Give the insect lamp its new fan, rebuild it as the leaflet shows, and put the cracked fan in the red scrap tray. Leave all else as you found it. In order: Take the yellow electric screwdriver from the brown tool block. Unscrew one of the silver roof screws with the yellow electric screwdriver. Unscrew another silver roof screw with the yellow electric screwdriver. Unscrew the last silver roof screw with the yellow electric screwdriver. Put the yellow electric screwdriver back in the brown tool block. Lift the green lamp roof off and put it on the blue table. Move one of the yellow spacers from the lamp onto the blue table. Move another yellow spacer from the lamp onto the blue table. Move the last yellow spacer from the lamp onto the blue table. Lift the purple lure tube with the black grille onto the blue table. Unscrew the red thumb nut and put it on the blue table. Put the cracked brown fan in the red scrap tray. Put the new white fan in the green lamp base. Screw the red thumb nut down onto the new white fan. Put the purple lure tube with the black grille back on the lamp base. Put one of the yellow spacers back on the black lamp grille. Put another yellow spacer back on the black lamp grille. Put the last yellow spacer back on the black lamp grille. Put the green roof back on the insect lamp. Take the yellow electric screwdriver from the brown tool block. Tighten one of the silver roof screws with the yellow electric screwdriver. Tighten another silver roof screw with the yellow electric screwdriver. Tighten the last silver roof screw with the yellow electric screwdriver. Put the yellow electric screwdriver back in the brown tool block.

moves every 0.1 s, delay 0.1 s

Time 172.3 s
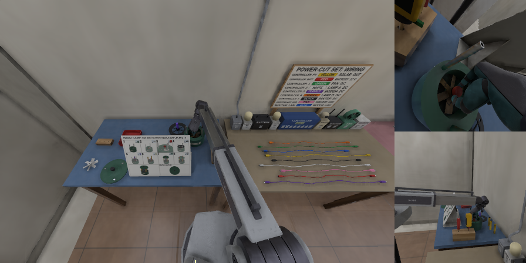C550 R498700413487598516466511406003t516530622i515565623m507532570r492528564l483531556e515644408

Rt499509497i501492498m500501499r500501499
R501500500500500500500t500505498i501495499
Rt500502500i500498500m500500501r500500499
Rt501500500i500500501m500499501r500499500
Rt500499500
Ri500501500
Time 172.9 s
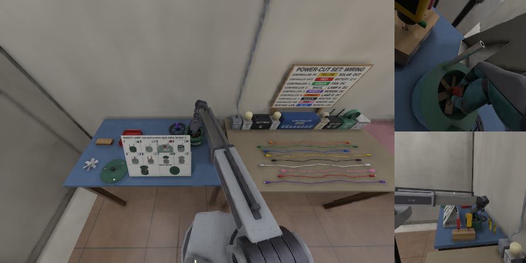C550 R498700413487598515468510406006t516528622i515566623m507532571r492528564l483531556e515644409

Rt500499500
Rt500497500i500503500
Rt500493500i500506500m500501503r500500503l500499504
Rt500493500i500507500m500501506r500501506l500500505
Rr500501506l500501509
Rm499503510r499503507l500501506
Rt500499500l500500506
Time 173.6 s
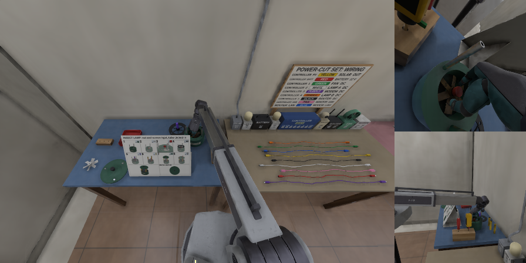C550 R498700413487598515468510406018t516521622i515574623m507533578r492529572l482531564e515644409

R500500500500503500500m499502507r499502505l500500505
R500500500500521500500m500501503r500501503
R500500499500541500500m500501503r500500502
R500500499500551500500r500500501l500501502
R499500499501552500500
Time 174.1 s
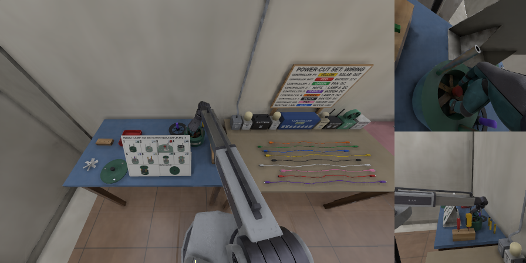C550 R498700413497598519427511433020t516520622i515575623m506536586r491531578l482531569e521643401

R499500500501553500500
R499500500501553501500l500501501
R500500500501553501500
R500500500501553500500t499500500
R500499501502553500500
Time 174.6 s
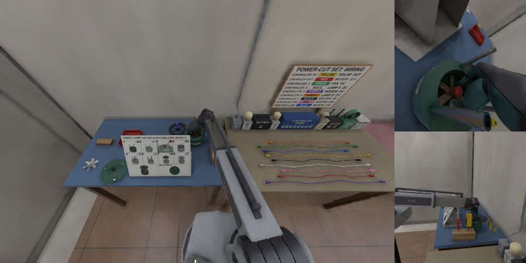C550 R498700413513598514402511513020t516520622i515575623m506536586r491531578l482532570e524643384

R499499501502552500500
R500499501502552500500
R499500502501552500500
R499500502501553500500
R500500502502549499500t500502500i500499500
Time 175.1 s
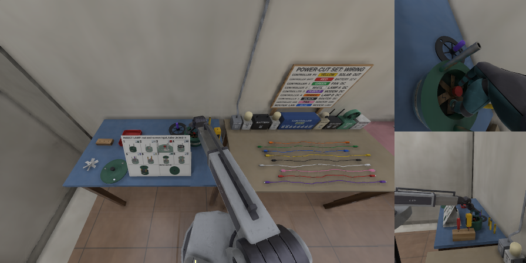C550 R498700414519598497455511589020t515520622i515575623m506536586r491531578l482532570e513643369

R501499501502531499500t500506500i500496500
R501500500501512499500
Rt500505500i500496500
Rt500505500i500496500
Rt500504500i500496500
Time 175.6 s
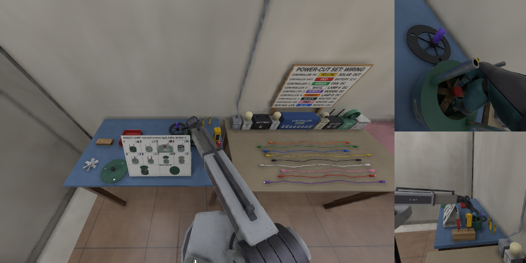C550 R499700413518598491491510599010t515527622i515569623m506536586r491531578l482532570e504643367

Rt500505500i500495500
Rt500500499i500495500
Ri500498500
Rt500506498i500495499r500500499
Rt501511497i501491498m500499496r500499496l501499497
Rt502514496i502488497m500498496l502499496
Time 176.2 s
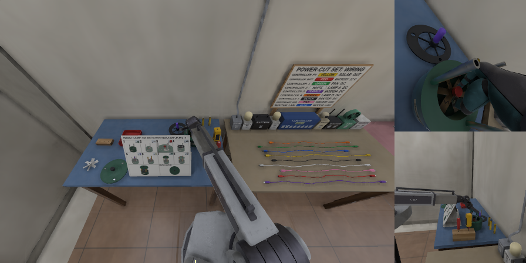C550 R499700413518598491491510599007t515529622i515565623m506536586r491531578l482532570e504643367

R500500500500496500500t501513496m500498496r500499496
R500500500500478500500m500498496r500499496l502500496
R500500499499459500500m500498496r500499496l501499496
R501500499499450500500m500499496r500499496l501499496
R501500499500448501500m500499496r500499496l501499496
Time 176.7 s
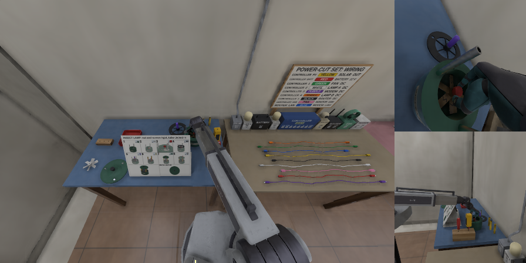C550 R498700413521598501445512583004t514531622i515565622m506533579r492529572l483530562e513643369

R501500498500447501500m500499496r500499496
R501500499499447501500m500499496r500499496l500500498
R502500499499447501500i502488498m501499496r500499496l500501498
R502500499499447501500
R502500499499447501500t503512497m500500497r500500496l500501499
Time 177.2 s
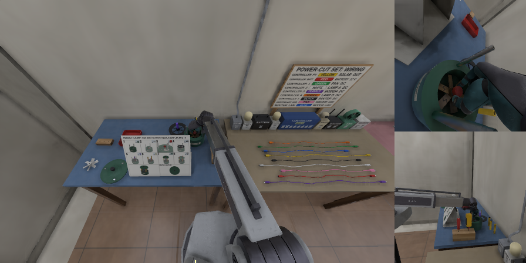C550 R498700413513598517401511510003t514531622i516565623m507532574r492528567l483530558e523643379

R502500499498447500500
R503500500498448500500
R503501500498448500500t502513496m500501498r500501498
R503501500499448500500
R503500501499451499500
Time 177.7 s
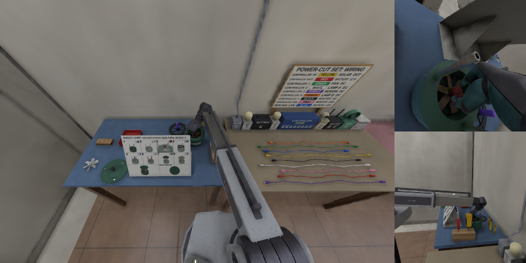C550 R498700413493598520436511424004t515530622i516564623m507532571r492529565l483531557e522643401

R502500501499469499500
hold
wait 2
R501500500500500500500t501507498i500495499
Rt499500500i500501500r500500501
Rt500499500r500500501
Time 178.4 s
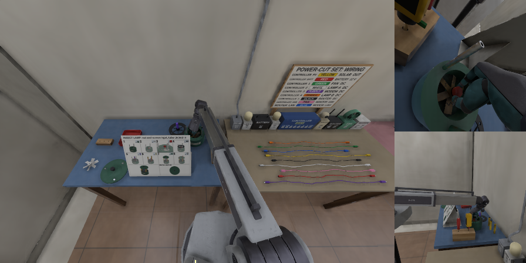C550 R498700413487598515468510406004t515530622i516565623m507533570r492529565l483531557e515644409

Rr500500499
Rt501499500i500501500r500500499
hold
Rt501495500i500505501m500500501r499500500
Rt500493499i499507500m500502505r500501506l499501504
Rt500493500i499507500m500501510r500501507l500500508
Rt500496500m499502512r500501504l500500510
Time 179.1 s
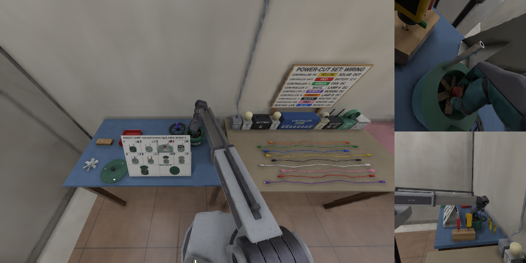C550 R498700413487598515468510406013t515524622i515571623m507533572r492529567l483531558e515644409

Rr499502507l500501508
Rm500501503r499500504l500501506
Rm500501503r500501503
Rm500501503r500501502
hold
Rm500501502
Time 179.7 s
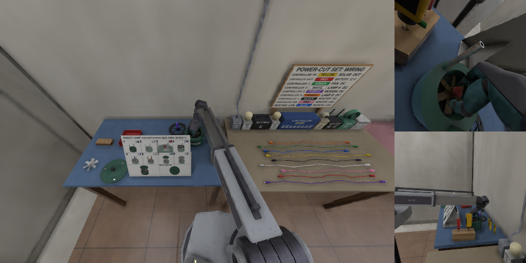C550 R498700413487598515468510406020t515520622i515575623m506536585r492531578l482532570e515644409

hold
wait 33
R501500500500512500500
R500500500500532500500
R499500499500547500500
R499500499500552500500
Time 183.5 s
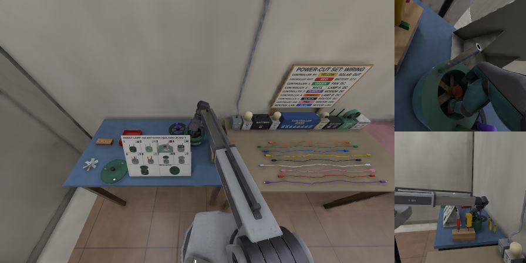C550 R498700413493598518441511420021t515520622i515575623m506537587r491532578l482532570e518644406

R499500499501553500500
R500500500501553501500
R500500500501553501500
R499500501501552500500
R499500501501552500500
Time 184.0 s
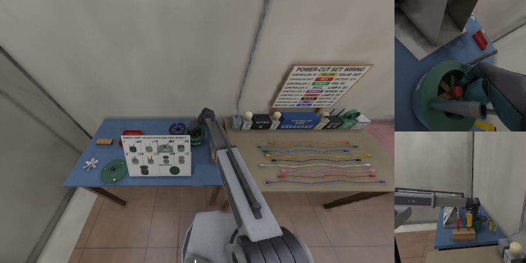C550 R498700413513598514401511513021t515520622i515575623m506537587r491532578l482532570e524643382

R500499501502553500500
R500499501502553500500
R499500501502552500500
R499500501501552499500
R500499501501552499500
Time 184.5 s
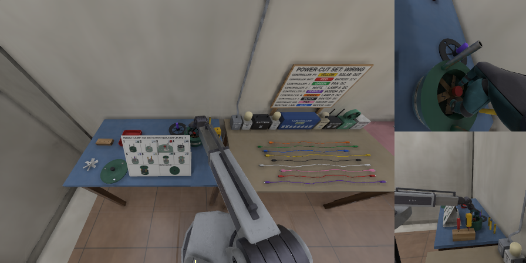C550 R498700413520598497455512589021t515520622i515575623m506537587r491532578l482532570e511643368

R501499502502541499500t500504500i501490499
R500500501502521499500t500505500i501488499
Rt500505500i500492499
Rt500505500i500498500
Rt500504500i500503500
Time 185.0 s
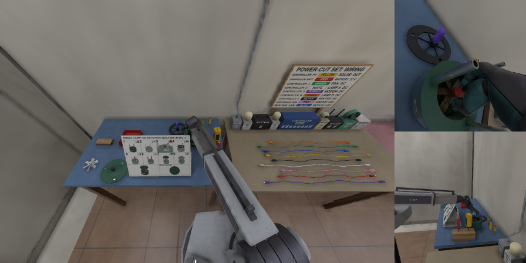C550 R498700413518598492491510599011t515525622i515566623m506537587r491532578l482532570e504643367

Rt500505500
Rt500505500
Rt500505500i500503501
Rt500503499i500499500m500499499r500499499
Rt501508497i501493499m500498497r500499496l501500498
Rt501512496i501488498m500498496l501499496
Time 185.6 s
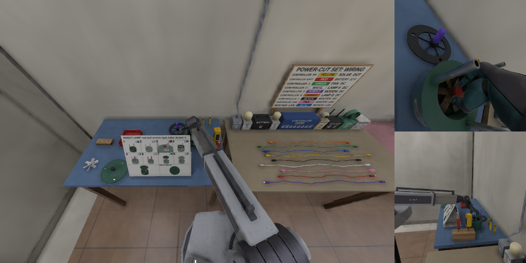C550 R498700413518598492491510599008t515530623i515570623m506536587r491532578l482532570e503643367

Ri501491498m500498496r500499496l502499496
R501500501t501512496i501491498m500498496r500499496l502499496
Rm500498496r500499496l501500496
R501500500499488500500t501513496i501492499m500499496r500499496l501499496
R500500499499468500500m500499496r500499496l501499496
R500500499500453500500m500499496r500499496l501500497
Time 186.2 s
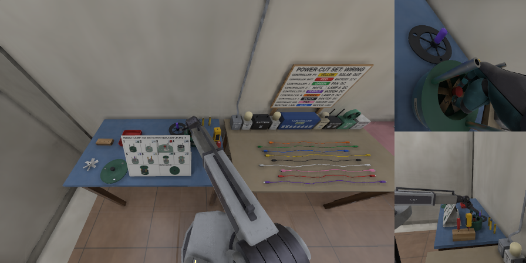C550 R498700413520598493478511597003t515531622i515566623m507533579r492530571l484530562e508643367

R501500499500448501500t501512496m500499496r500499496
R501500499499447501500m500499496r500499496l500501498
R501501500499447501500
R501501500499447501500m500500497r500500496l500501498
R501500499499447501500
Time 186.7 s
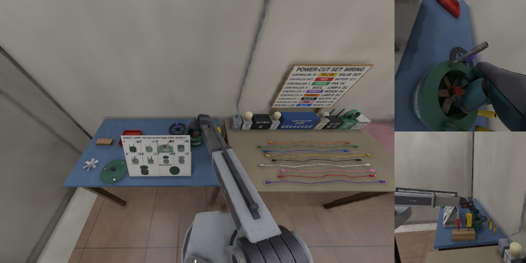C550 R498700413518598510413512547002t516531622i515566623m507532574r492528567l484531558e520643374

R502500499499447501500
R502500500499447501500t500512496m500501498r500501498
R502500500499447501500
R502500500499447500500
R502500500499447500500
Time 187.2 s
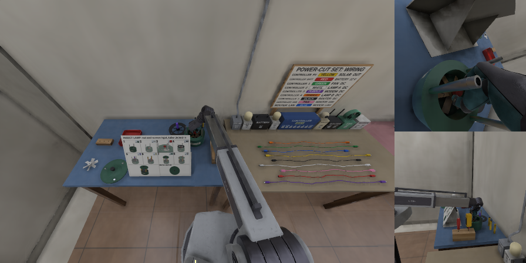C550 R498700413501598521412511455003t516531622i515566623m507533571r492529564l483531556e524643394

R502500500498447499500
R501500500498458499500
R500500500499479499500
hold
hold
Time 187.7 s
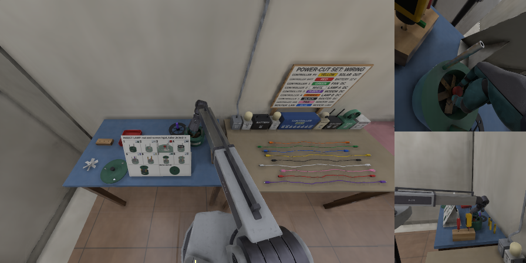C550 R498700413487598516467511406003t516531622i515566623m507533570r492529564l483532556e515644408

Rt499509497i501493499
Rt500503499i501498500
Rt500499500i500501500r500501500
Rr500501500
Ri499501500r500499500
Rt500500499i500502500r500499500
Rt500497499i500504500m500500501l500500501
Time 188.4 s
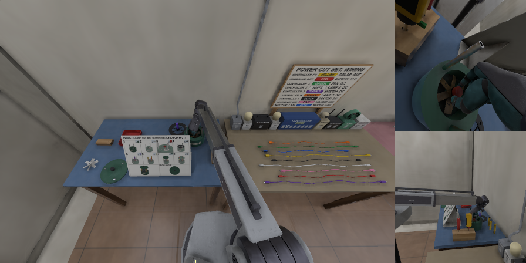C550 R498700413487598516468511406006t516529622i515567623m507533570r492529565l483531556e515644408

Rt500493499i500507500m500500503r500500503l500500502
Rt500491500i500507500m500501510r500499505l500499506
Rt500494501i500504500m500501506r499502508l499500510
Rm500500507r499502507l499500505
Rm500501506r499501504l499501508
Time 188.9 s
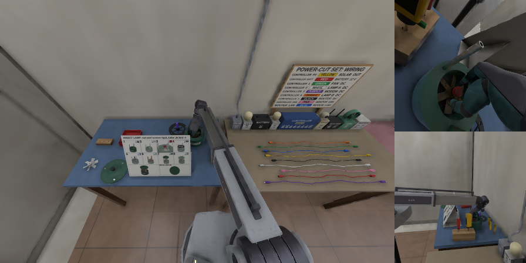C550 R498700413487598516468511406019t515520622i515574623m507534578r492529572l482531564e515644408

Rr500501503l500501506
Rr500501503l500501504
R501500500500503501500m499501503r500501502l500501502
R500500500500521500500m499501503
R500500499500541500500m500501502
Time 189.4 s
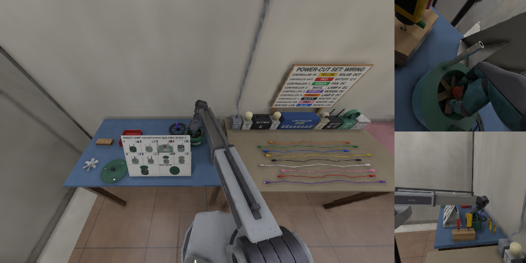C550 R498700413488598516463511408020t516520622i515574623m506535585r492531578l482532570e515644408

R500500499500551500500m500501501
R499500499501553501500m500501501
R499500500501553501500l501500501
R499500500501552501500
R499500500501552501500
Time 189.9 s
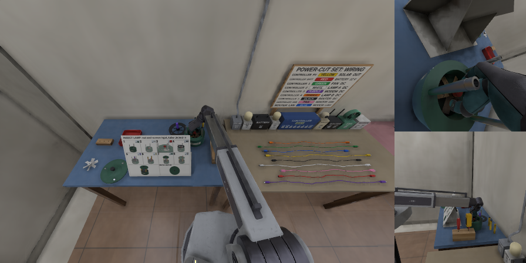C550 R498700413506598519404511475021t516520622i515574623m506536587r492531578l482532570e524643392

R500499500501553500500
R500499501501553500500
R499500501502553500500
R499500502502553500500
R499499502501552500500
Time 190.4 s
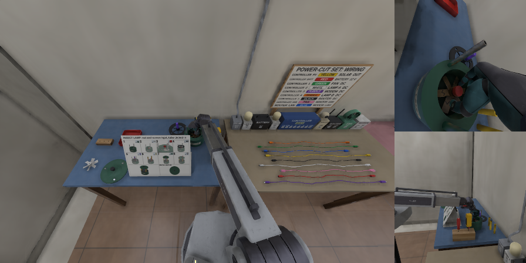C550 R499700413519598505425511565021t516520622i515574623m506536587r492531578l482532570e519643373

R500499501501552499500
R501499501502549499500
R500499502502531499500
R500500501501512499500
hold
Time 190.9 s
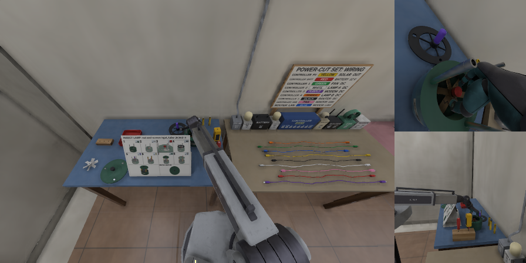C550 R499700414517598491490511599021t516520622i515574623m506536587r492531578l482532570e504642368

hold
hold
Rt500503500i500496500
Rt500506500i500493500
Ri500492500
Rt499505499i500493499
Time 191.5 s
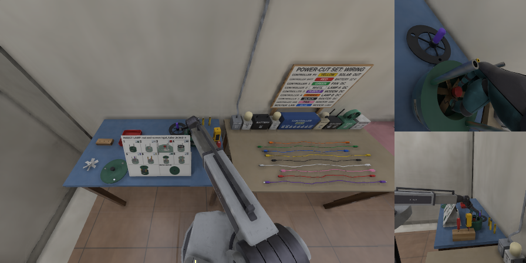C550 R498700413518598491491510599016t516523622i515571623m506536587r492531578l482532570e504643367

Rt499505499i500494499
Rt500505500i500501500
Ri500503500
Rt500501500i500499500
R500501500500496500500t500503499i500496500m500499497r500499497l501500498
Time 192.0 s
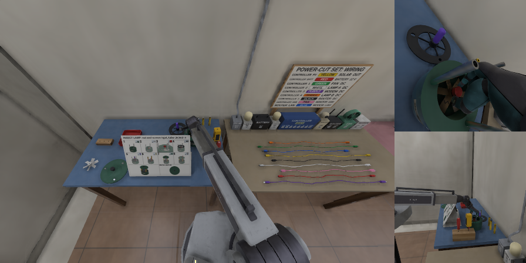C550 R498700413518598491491510599008t515529622i515568623m506536587r492531578l482532570e504643367

R500501500500478500500t500504498m500498496r500499496l501499497
R500501499499459500500t501505498i501495499m500498496r500499496l501499497
R501501499499450500500m500498496r500499496l501500497
R502500499500448501500t500504499m500499496r500499496
R502500499500447501500r500499496l501500498
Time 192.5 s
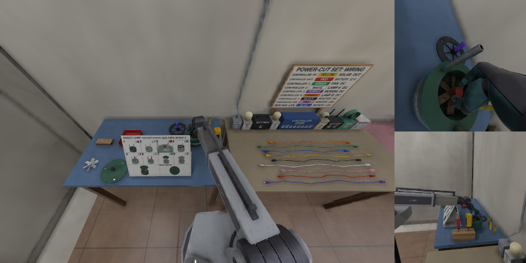C550 R498700413521598504430512571005t516530621i515566622m506534581r492530573l482531565e516643370

R502500499500447501500t499505499m500500497
R502500500499447501500i501495499r500500497l501500499
R502500500499447501500t499506499i501494499m500500498r500500497l501500498
R502500500499447501500m500499498
R502500500498447501500m500499498r500500497
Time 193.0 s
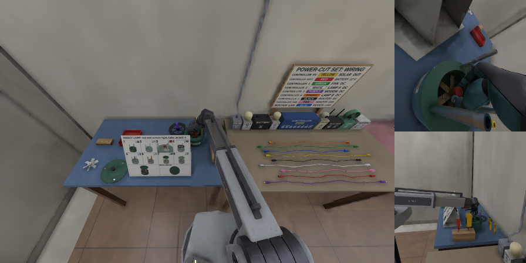C550 R498700413510598519401512491005t516529622i516565622m506534578r492529570l483531563e524643383

R503500501498447500500
R503500501499447500500
R502500501499447500500
R502500501498451500500
R501500501498469499500
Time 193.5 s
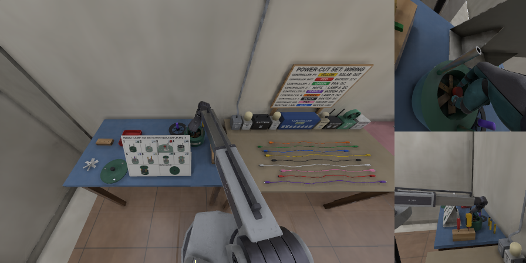C550 R498700413490598519451511413004t515530622i516565622m506533577r492529569l483531562e519643404

R500500501499488499500
R501498500
R501496500
R501493500t500505499i500496500
R501492500r499500499
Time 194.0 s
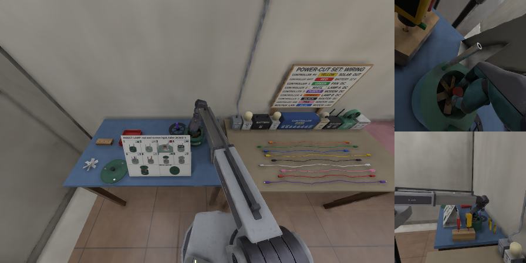C550 R498699413487598515468511406004t515530622i516565622m506533577r492529569l483531562e515643409

R501494500t500504499m500500501r499500500l501500501
hold
Rl501501502
hold
R500499500500502500500
R500494500500508500500
